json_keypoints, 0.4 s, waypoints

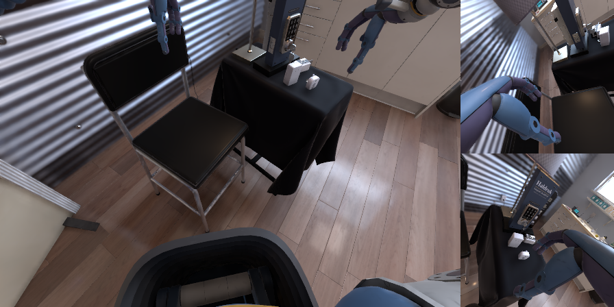R 604 -447 986, 14 12 -98, 97 -19 11, 82, tips 15 -7 144, 24 89 142, 6 90 142, -9 31 71. L 689 32 1022, 2 -3 -100, -96 27 -3, 81, tips 15 7 144, 24 -90 142, 6 -90 142, -9 -32 71. Camera 143 -18 1249, 57 -13 -81, -18 -98 3
{"right": {"points": [587.6, -461.7, 1103.7, 554.1, -437.3, 980.1, 653.5, -457.1, 991.3], "thumb": [15.3, -7.3, 143.7], "index": [23.9, 89.5, 142.3], "middle": [6.0, 89.9, 142.1], "ring": [-8.6, 31.1, 71.0]}, "left": {"points": [686.7, 35.4, 1141.6, 640.2, 46.0, 1020.4, 737.6, 18.2, 1022.9], "thumb": [15.5, 6.6, 144.1], "index": [23.9, -89.7, 142.2], "middle": [5.9, -89.9, 142.1], "ring": [-8.5, -31.6, 70.5]}}

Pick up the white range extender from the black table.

{"right": {"points": [583.8, -488.8, 1069.7, 577.3, -444.7, 948.6, 661.9, -483.1, 967.2], "thumb": [15.1, -5.5, 142.1], "index": [23.9, 84.5, 142.3], "middle": [6.0, 83.5, 142.1], "ring": [-9.0, 31.2, 71.2]}, "left": {"points": [695.0, -1.3, 1143.5, 666.3, 11.4, 1021.3, 732.2, -30.5, 1026.5], "thumb": [15.4, 0.1, 142.9], "index": [23.9, -71.6, 142.2], "middle": [5.9, -71.9, 142.1], "ring": [-8.7, -31.7, 71.1]}}
